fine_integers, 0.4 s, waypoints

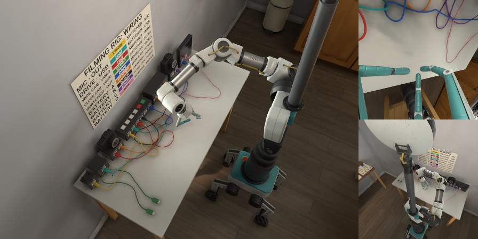R 447 96 95, -20 -45 -87, -36 -79 49, 23, tips 0 -29 167, 11 6 199, -11 6 199. Base. Camera 146 858 1367, 25 -47 -85, -88 -47 0
44716,9550,9477,25761,-5516,-1403,2308,0,-2868,16727,1077,612,19930,-1102,640,19929,0,0,0

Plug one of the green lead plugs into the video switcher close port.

43310,11969,9542,25423,-7251,-1928,2284,0,-2871,16722,1047,619,19936,-1094,617,19949,2,-5,1
